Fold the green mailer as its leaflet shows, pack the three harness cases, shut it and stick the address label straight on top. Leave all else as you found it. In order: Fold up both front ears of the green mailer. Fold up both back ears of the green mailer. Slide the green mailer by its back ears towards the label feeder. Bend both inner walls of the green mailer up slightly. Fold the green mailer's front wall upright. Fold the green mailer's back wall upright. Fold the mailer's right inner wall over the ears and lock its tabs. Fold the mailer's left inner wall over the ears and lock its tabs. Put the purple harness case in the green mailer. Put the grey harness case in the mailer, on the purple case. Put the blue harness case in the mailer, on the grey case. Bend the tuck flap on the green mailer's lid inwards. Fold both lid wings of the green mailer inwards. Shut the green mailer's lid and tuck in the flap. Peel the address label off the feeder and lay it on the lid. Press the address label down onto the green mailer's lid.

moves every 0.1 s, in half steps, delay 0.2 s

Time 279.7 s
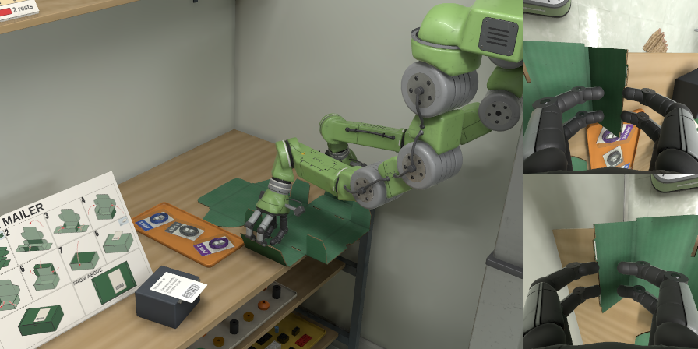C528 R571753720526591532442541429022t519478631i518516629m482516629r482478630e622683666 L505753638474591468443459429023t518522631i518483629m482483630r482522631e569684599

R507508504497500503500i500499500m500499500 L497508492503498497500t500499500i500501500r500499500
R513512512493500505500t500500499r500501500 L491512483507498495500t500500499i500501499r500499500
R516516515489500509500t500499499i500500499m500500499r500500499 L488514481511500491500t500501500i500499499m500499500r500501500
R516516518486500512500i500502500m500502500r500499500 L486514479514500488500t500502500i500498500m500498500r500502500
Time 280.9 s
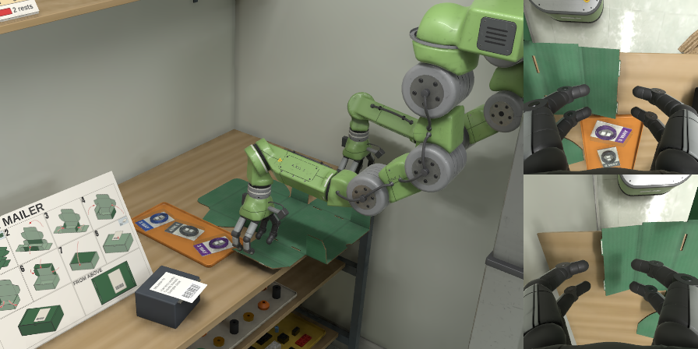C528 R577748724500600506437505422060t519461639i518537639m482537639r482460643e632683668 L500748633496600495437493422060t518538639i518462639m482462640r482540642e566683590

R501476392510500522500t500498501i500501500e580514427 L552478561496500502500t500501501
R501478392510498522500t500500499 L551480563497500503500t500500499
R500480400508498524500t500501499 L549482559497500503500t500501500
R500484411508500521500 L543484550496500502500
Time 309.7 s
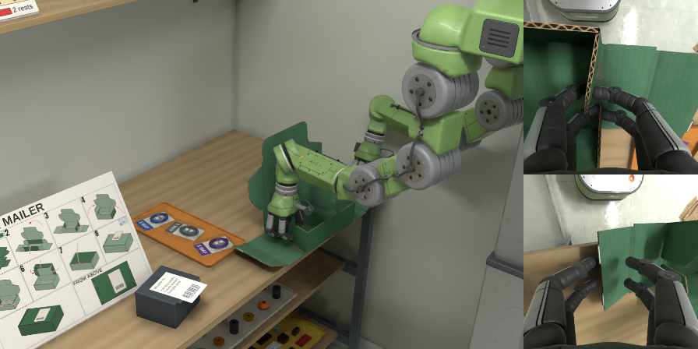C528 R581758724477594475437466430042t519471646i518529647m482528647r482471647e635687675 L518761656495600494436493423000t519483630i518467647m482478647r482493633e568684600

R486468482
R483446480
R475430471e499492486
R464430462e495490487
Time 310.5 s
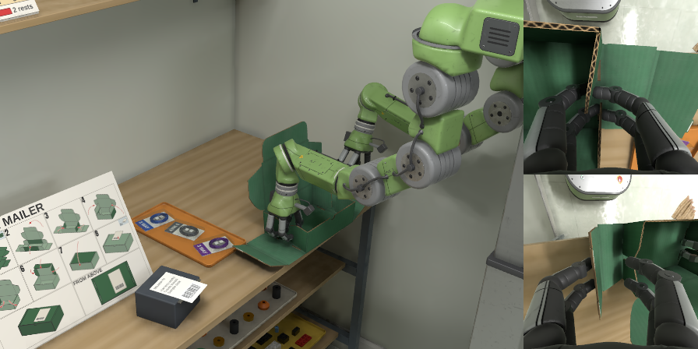C528 R569740711477594476437467430043t519470647i518529647m482528647r482470647e634684669 L518761656495600494437492423000t519483630i518467647m482478647r482493633e568683600

R442482436t500502500
R440498435t500502499
R448506444
R491490492
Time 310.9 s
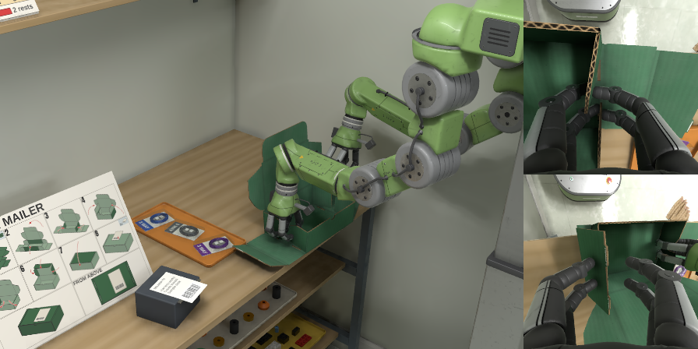C528 R558733698477594476437467430043t518470647i518529647m482528647r482470647e631682666 L518761656495600494437492423000t519483630i518467647m482478647r482493633e568684600

R537470542
R560470568500500500500t501499500
R564482575501500499500
R566496576503500497500
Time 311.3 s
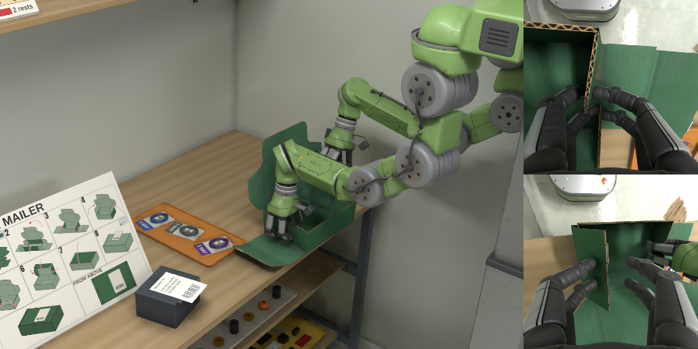C528 R555730695477594475437466430042t518471647i518529647m482528647r482471647e631681666 L518761656496600494436493423000t519482630i518467647m482478647r482493633e568684600

R569506576504500496500
R569512576505500494500
R567520575507498493500
R558532567507500493500
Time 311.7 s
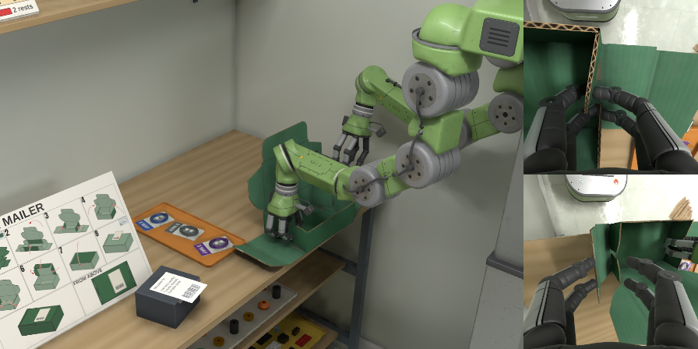C528 R570728712478595477437468430042t519471647i518529647m482528647r482471647e634680669 L518761656495600494437493423000t519483630i518467647m482478647r482493633e568684600

R548546554505500494500
R534566539507500495500
R518578522507500495500
R487556485497500503500
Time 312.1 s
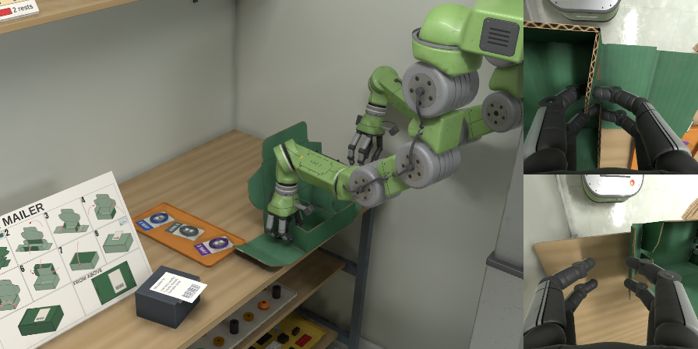C528 R583735726482596480436473428042t519471647i518529647m482528647r482471647e635681674 L518761656495600494437493423000t519483630i518467647m482478647r482493633e568684600

R457524452488500510500
R445498436485500513500
R440482432487500515500e499506480
R440478432487500515500e498506482
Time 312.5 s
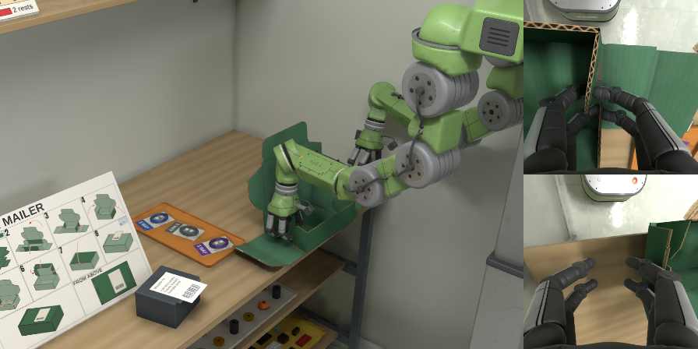C528 R580747724480595477436470429042t519471647i518529647m482528647r482471647e635685674 L518761656495600494436492423000t519483630i518467647m482478647r482493633e568684600

R439484431485500513500e496502483
R440496435489500509500e495502485
R448512442e492506485
R460518455505500494500i500502500m500501500e491506483
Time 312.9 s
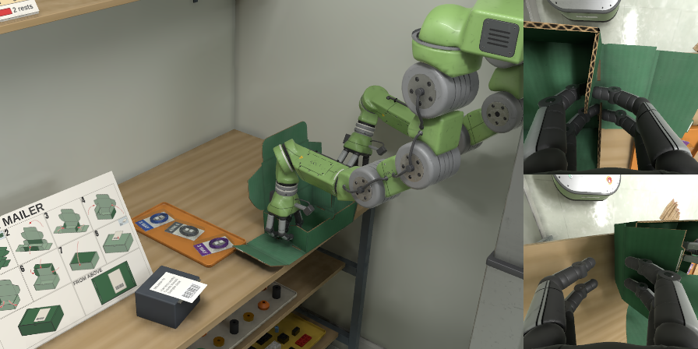C528 R567743708471590468440456433041t519471647i518528647m482528647r482471647e634685670 L518761656495600494437493423000t519482630i518467647m482478647r482493633e568684600

R472522466518500484500e489506482 Le504504501
R482520478529500475500i500504501m500502501
R490518488534500469500i500503501m500502501
R491514492537500469500i500501500
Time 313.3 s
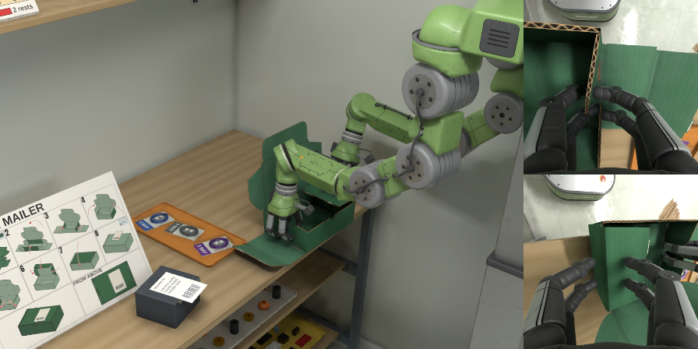C528 R558746698475592471439462431041t519471647i518528646m482528646r482471647e632686667 L518761656495600494437492423000t519483630i518467647m482478647r482493633e568684600

R493512493535500470500i500499500
R496508496522500482500
hold
R500502500501500499500m500499500
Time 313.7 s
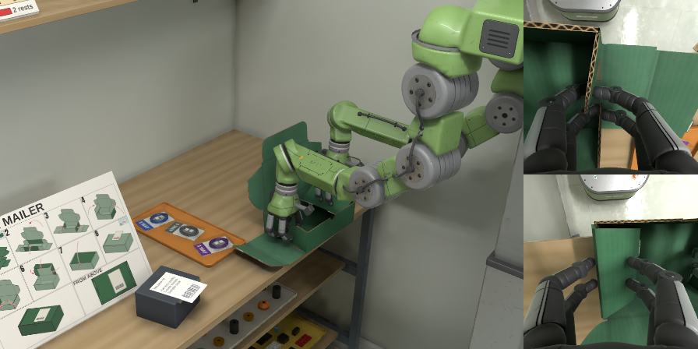C528 R557749697497600497434496425043t519471647i518530647m482530647r482471647e626686663 L518761656495600494437493423000t519483630i518467647m482478647r482493633e568684600

hold
Rt500502500m500497500r500503500
R501514501t500505500m500499500r500505500
R503526503r500502500
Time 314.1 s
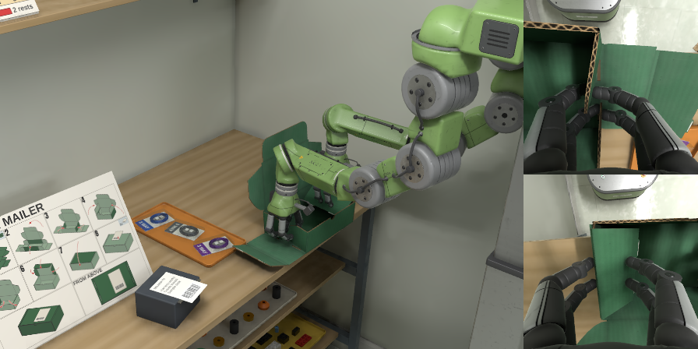C528 R556749697500600500433500425043t519471647i518529647m482530647r482471647e626685663 L518761656495600494436493423000t519483630i518467647m482478647r482493633e568684600

R503532506t500505499i500490498m500490498r500509498
R503530506
R504520504t500505499i500489498m500488498r500509498
R503512506t500506499i500492499m500492498r500508498
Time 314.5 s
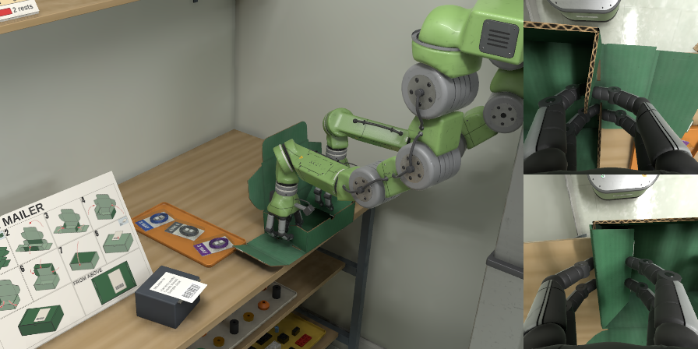C528 R557753697500600500433500425037t519475647i518528646m482528647r482475647e626686663 L518761656495600494437493423000t519482630i518467647m482478647r482493633e568684600

R503508506t500506499i500493499m500492498r500509498
R504504504t500506499i500492498m500491498r500510498
R504500504t500505498i500491497m500490497r500510497
R505498507t500505498i500489496m500489496r500510497
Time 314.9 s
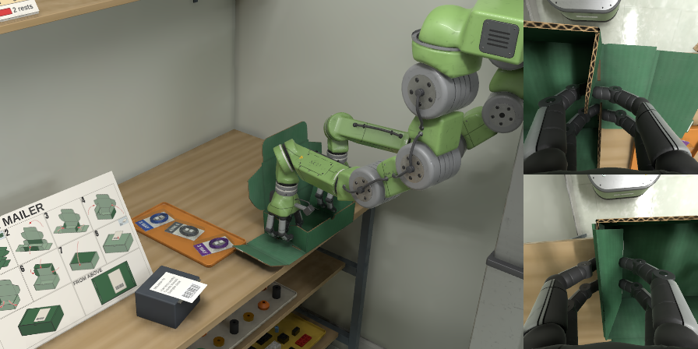C528 R558756698500600500433500425023t519480645i518519645m482519645r482481645e626687664 L518761656495600494437493423000t519483630i518467647m482478647r482493633e568684600

Rt500505498i500487496m500487495r500510497
R503496506i500486495m500485495r500510497
Rt500505498i500485494m500484494r500511496
R502494504t500506498i500484493m500483493r500512495
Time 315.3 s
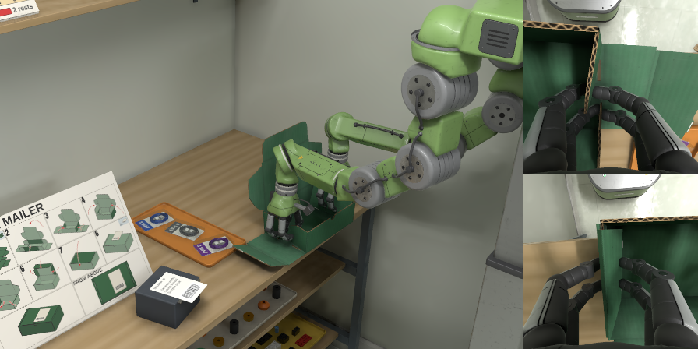C528 R558756699500600500433500425019t519484644i518518645m482518645r482484644e626687664 L518761656496600494436493423000t519483630i518467647m482478647r482493633e568684600

Ri500483493m500483493r500513495
R501494501t500507497i500482492m500482492r500514494
Ri500481492m500481491r500515494
Rt500508496i500481491m500480490r500516493
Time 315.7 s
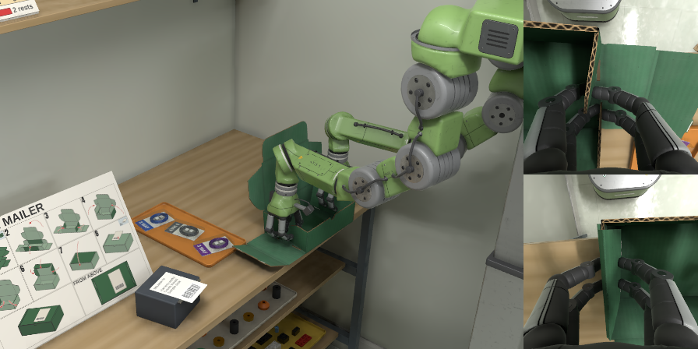C528 R558756699500600500433500425016t519485644i518517645m482517645r482485644e626687664 L518761656496600494436493423000t519482630i518467647m482478647r482493633e568684600

Rt500509496i500480490m500479490r500517492
Ri500479490m500479490r500518492
Rt500510496i500478489m500478489r500519491
Rt500510496i500478489m500477489r500520491
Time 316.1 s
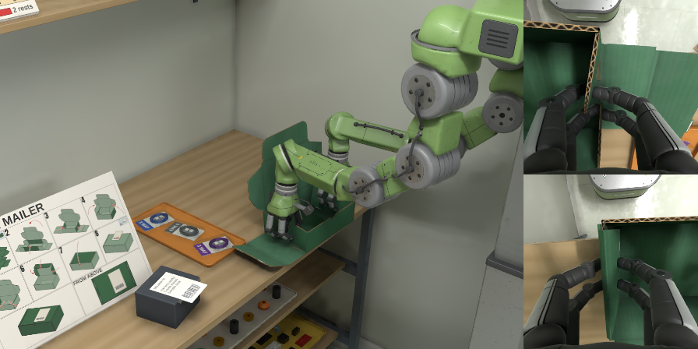C528 R559756699500600500433500425014t519485644i518515644m482515644r482486644e627687663 L518761656496600494436493423000t519482630i518467647m482478647r482493633e568684600

R500492503t500511495i500477488m500477488
R499490501t500512495i500476487m500476487r500521490
R499490501i500475487m500475487r500522490
R500490500t500512495i500474486m500474486r500523489
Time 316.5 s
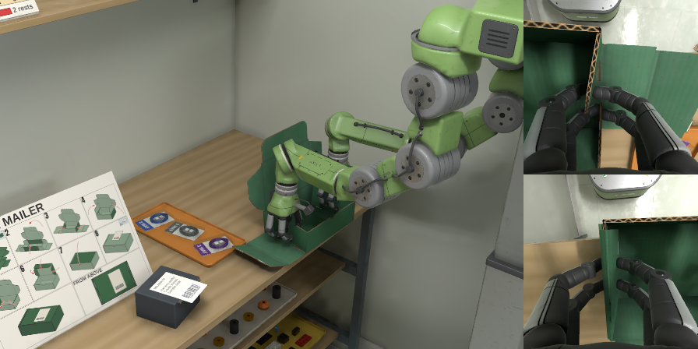C528 R559756699500600500433500425012t519486643i518514644m482514644r482487643e627687664 L518761656496600494436493423000t519483630i518467647m482478647r482493633e568684600

R500490500t500513494i500474485m500473485r500524488
Ri500473484m500473484r500524488 L505518494
Rt500514494i500472483m500472483r500525487
Rt500514493i500471482m500471482r500526486
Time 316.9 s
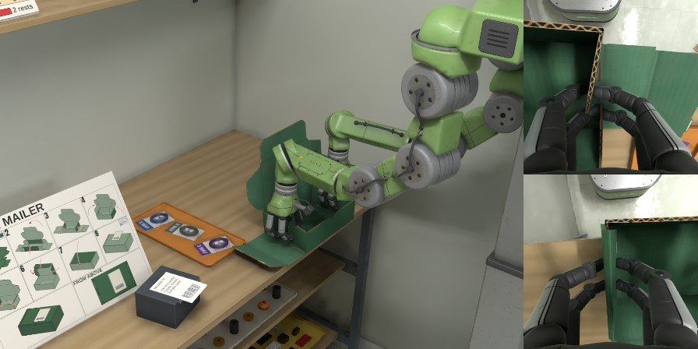C528 R559755699500600501433500425009t519487643i518513644m482513644r482488643e627687663 L518761656496600494436493423000t519483630i518467647m482478647r482493633e568684600

Rt500515493i500471481m500470482
R499496499i500470481m500470481r500527486
Rt500515493i500470480m500470480r500527485
hold
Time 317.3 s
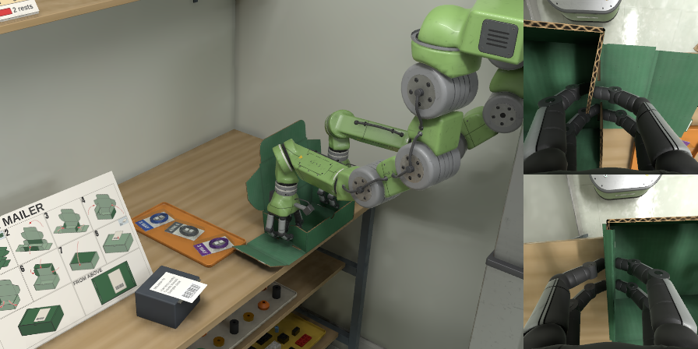C528 R559755699500600501433501425006t519489642i518511643m482511644r482489642e627687663 L518761656496600494436493423000t519483630i518467647m482478647r482493633e568684600

R497502497t500515492i500471479m500471479r500528484
R499512499t500516492i500470479m500470479
R499522499i500469478m500469478r500530483
R499524499t500517491i500469477m500468477r500530482
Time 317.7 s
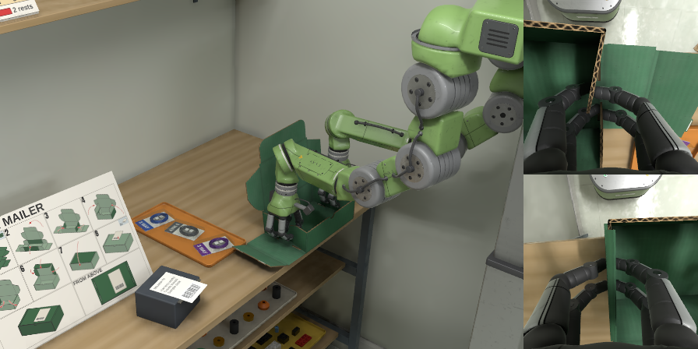C528 R559755699500600501433501425003t519490642i518509643m482509643r482490642e627687664 L518761656496600494436493423000t519483630i518467647m482478647r482493633e568684600

Rt500518490i500468476m500468476r500531481
R500498497
R500490497
hold
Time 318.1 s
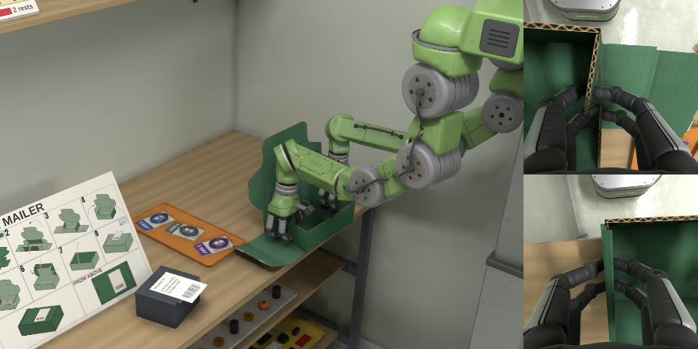C528 R559758700500600501433500425003t519490642i518508642m482509643r482490642e626687664 L518761656495600494437492423000t519483630i518467647m482478647r482493633e568684600

hold
hold
Rt500510495i500480488m500480488r500518491
Rt500501499i500498499m500498499r500502499
